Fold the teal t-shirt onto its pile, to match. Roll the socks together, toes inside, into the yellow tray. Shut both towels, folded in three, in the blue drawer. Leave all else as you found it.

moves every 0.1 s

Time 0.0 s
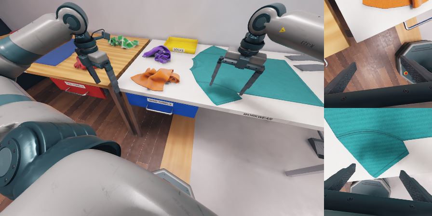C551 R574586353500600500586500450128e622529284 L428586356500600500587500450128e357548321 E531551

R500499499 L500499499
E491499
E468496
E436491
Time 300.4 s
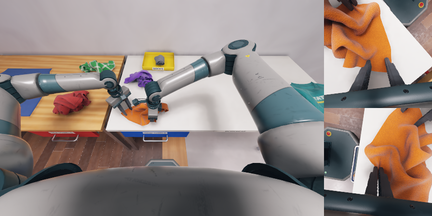C557 R481653327489599499495500600005e566557344 L441653342509599494443501418039e361566309 E500557

L501504498
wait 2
L501502499
L501502499500501500494
hold
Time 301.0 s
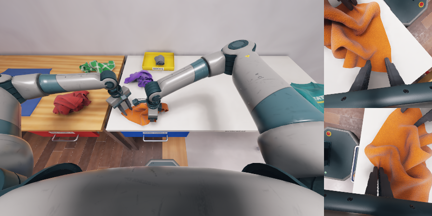C557 R481653328489599499495500600005e566557345 L441653342509599495442501418034e361566309 E500557

hold
hold
L501501498500500500496
hold
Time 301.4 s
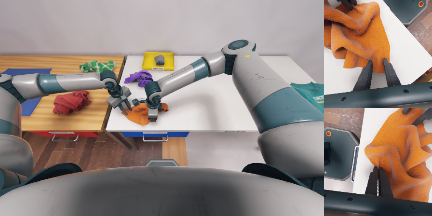C557 R481653328489599499495500600005e566557345 L441653342509599495442501419030e361566309 E500557

L500502498
hold
L501502498499500500495
hold
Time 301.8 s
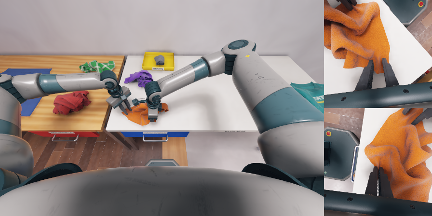C557 R481653328489599499495500600005e566557345 L441653342508599494442500419025e361566309 E500557

hold
hold
L501502499500500500495
hold
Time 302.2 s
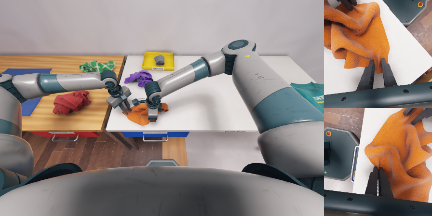C557 R481653328489599499495500600005e566557345 L441653342508599494442500419020e361566310 E500557

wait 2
L500501498500500500495
hold
L500502498
hold
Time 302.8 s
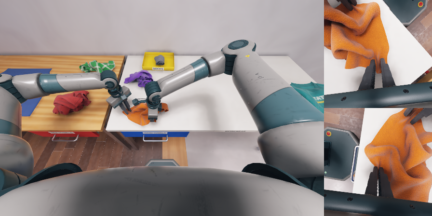C557 R481653328489599499495500600005e566557344 L441653342508599494442500419015e361566309 E500557

L501502499500500500495
hold
hold
hold
L500502498500500500495
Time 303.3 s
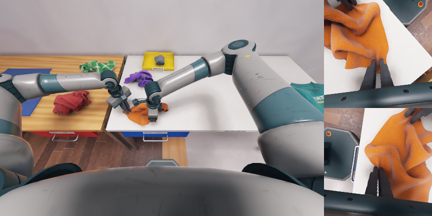C557 R481653328489599499495500600005e566557345 L441653342508599494442500419011e361566310 E500557

L500502498500500500495
L500502498
hold
hold
L500502498500500500490
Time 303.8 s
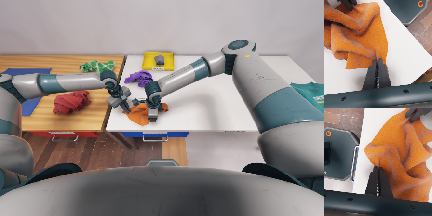C557 R481653328489599499495500600005e566557345 L441653342508599494442500419004e361566309 E500557

hold
hold
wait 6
R504492501 L501493499499497500500
R507482503 L502483500499494500500
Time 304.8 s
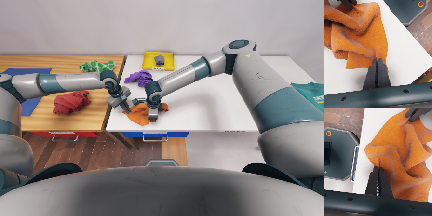C557 R481652328489599499495500600005e566556344 L441652342509599494443500418004e361566309 E500557

R512467506500501500500 L503468502499490500500
R517456508 L505456503500487500500
R520449509 L507448503500486500500
R522448510500501499500 L508447503499486500500
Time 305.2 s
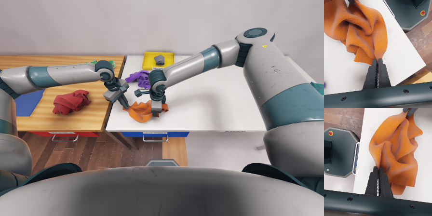C557 R486638331489599499496500600005e573548344 L442638343509599495455500411004e360561309 E500557

R523448511500501499500e525460494 L508447504499486500500
R523448512 L508448504499487500500
R524448512500501500500 L510448503500488500500e504474507
R524448511 L511448503500489500500
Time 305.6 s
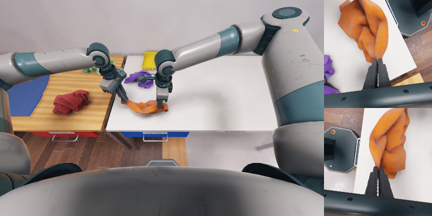C557 R494621335489599500497500600005e582535342 L445622344510599496468500405004e361553311 E500557

R526449512 L512448502500489500500
R526450513 L513449502500488500500
R527450513 L513450502500488500500
R527450514 L514450502500488500500e512473510
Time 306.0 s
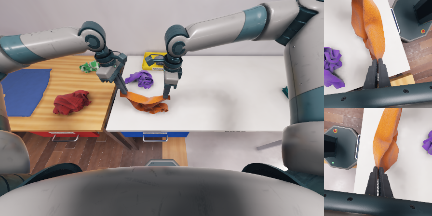C557 R502605339489599499497500600005e591526337 L448606345511599498481500402004e363545314 E500557

R528450514500501500500 L515451502500489500500e513472510
R529451514 L517451502500489500500e514471510
R530451514 L518451502500489500500e517471511
R530453514 L518453502500489500500e517472510
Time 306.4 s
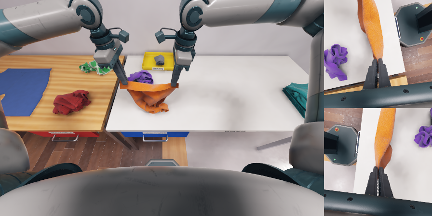C557 R511589345489599499498500600005e601517332 L454589347511599499493500400004e367535317 E500557

R526460513 L516460501500490500500
R521469510 L512468500500492500500
R513480506 L508480500
hold
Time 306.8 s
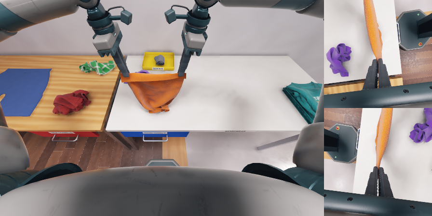C557 R517579348489599499498501600005e606513327 L457580347511599500501500400004e371528319 E500557

hold
L500498499500499500500
hold
L500499498
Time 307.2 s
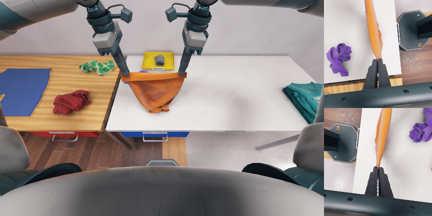C557 R517578348489599499498501600005e607513327 L457579347511599500501500400004e371527319 E500557

R500500498501501500500
hold
hold
hold
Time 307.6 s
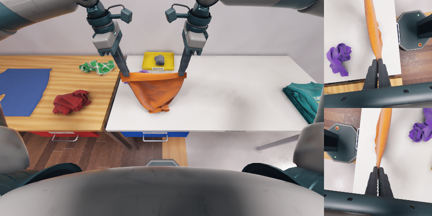C557 R517579348489599500499500600005e607513327 L457579347511599500501500400004e371527319 E500557

R501499499
hold
hold
hold
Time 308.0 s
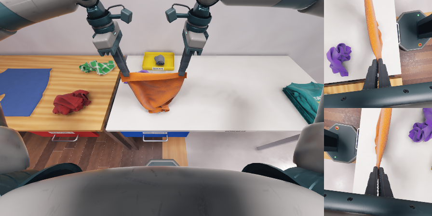C557 R517579348489599500499500600005e607513327 L457579347511599500501500400004e371527319 E500557

hold
hold
R500498499 L500498499
R500494499e498493501 L500494499e501495501
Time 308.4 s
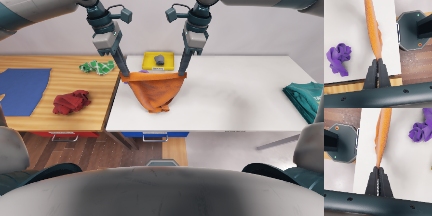C557 R517579348489599500499500600005e607513327 L457579347511599500501500400004e371527319 E500557

R500488499e498487501 L500488499e501490501
R500481499e498481501 L500482499e501483501
R500476498e498477501 L500476498e501478501
R501470498e498473501 L500470498e501473501
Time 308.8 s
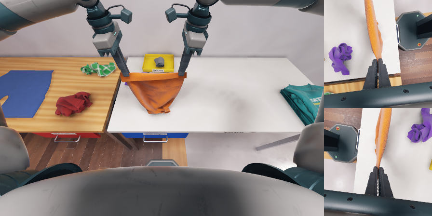C557 R517579348489599500499500600005e607513327 L457579347511599500501500400004e371528319 E500557

R501465499e498470500 L500464499e502469501
R501465499e498470500 L500465499e502469501
R501467499e498472501 L500467499e502471501
R500470499e498473501 L501470499e502472501
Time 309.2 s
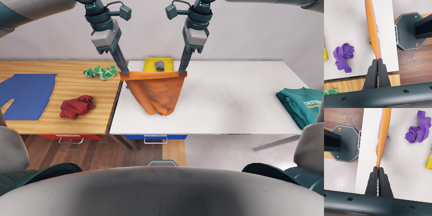C557 R517577348489599500499500600005e607512326 L457577347511599500501500400004e371527319 E500557

R500472499e498475502 L501472499e501474501
R500472499e498474502 L500472499e501474501
R501471499e499473502 L500471499e501473501
R501471498e499472501 L500471498e501472501
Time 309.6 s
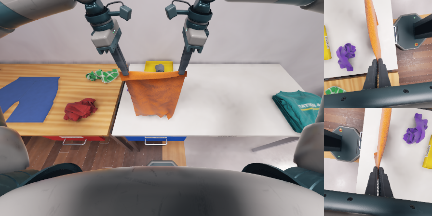C557 R517577348489599500499500600005e607513326 L457578347511599500501500400004e371527319 E500557

R501470498e499472501 L500470498e501472501
R501470498e498472501 L500470498e501472501
R500470499e498473501 L500470499e502472501
R500472499e498475501 L501472499e502474501
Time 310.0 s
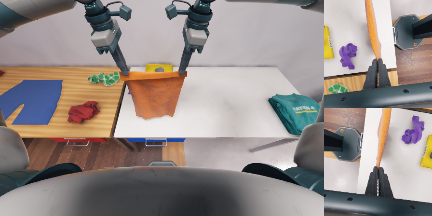C557 R517577348489599500499500600005e607512326 L457577347511599500501500400004e371527319 E500557

R500475499e498477502 L501474499e502476502
R501473499e499475502 L501473499e501475502
R501472499e499474502 L500472499e501474501
R501471498e499472501 L500471498e501473501
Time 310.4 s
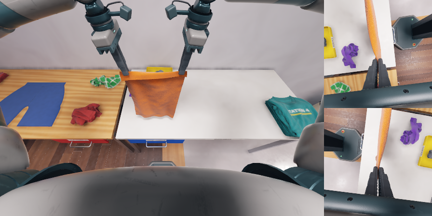C557 R517577348489599500499500600005e607511326 L457578347511599500501500400004e371526319 E500557

R501471498e498472501 L500470498e501472501
R500471498e498473501 L500471498e501473501
R500473499e498475502 L500473499e501474501
R500478499e498477503 L500478499e501477502
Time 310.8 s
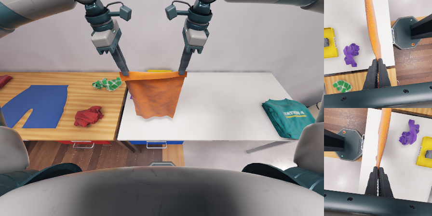C557 R517577348489599500499500600005e607512326 L457578347511599500501500400004e371527319 E500557

R501484499e499483502 L500484499e501483502
hold
hold
hold
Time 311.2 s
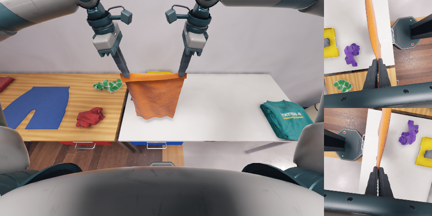C557 R517579348489599500499500600005e607512326 L457580347511599500501500400004e371527319 E500557

hold
hold
hold
hold
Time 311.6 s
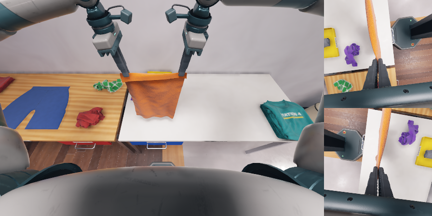C557 R517579348489599500499500600005e607512326 L457579347511599500501500400004e371527319 E500557

hold
hold
hold
hold
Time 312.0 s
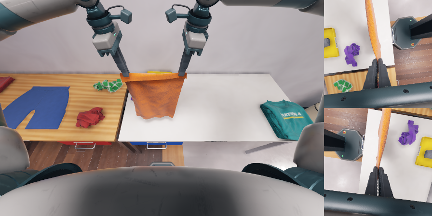C557 R517579348489599500499500600005e607512326 L457579347511599500501500400004e371527319 E500557

hold
hold
hold
hold
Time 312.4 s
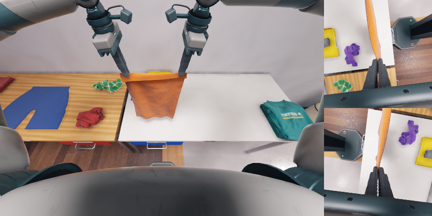C557 R517579348489599500499500600005e607512326 L457579347511599500501500400004e371527319 E500557

hold
hold
hold
hold
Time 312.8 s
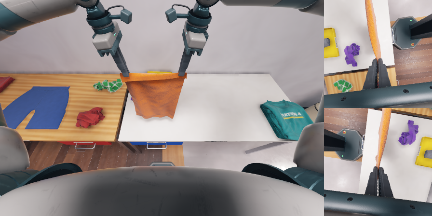C557 R517579348489599500499500600005e607512326 L457579347511599500501500400004e371527319 E500557

hold
hold
hold
hold
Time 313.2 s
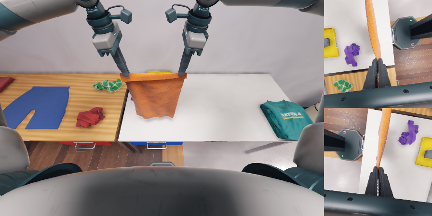C557 R517579348489599500499500600005e607512326 L457579347511599500501500400004e371527319 E500557

B500499500
B501495500
B503486500
R502499499500500500500 B504476501
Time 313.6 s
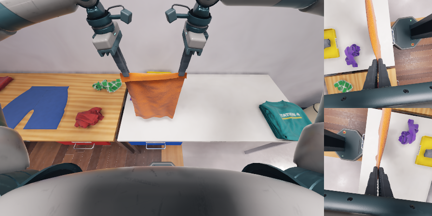C557 R518579348490599500499500600005e608512327 L458580347512599500501500400004e372527319 E500557

B506467501
B507460500
B509452500
B510446501
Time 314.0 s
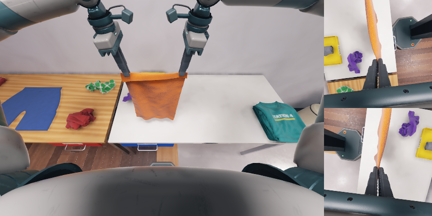C557 R518579348489599500499500600005e605512326 L458579347511599500501500400004e369527319 E500557

B511441502
B512437502
B512434501
B512433501
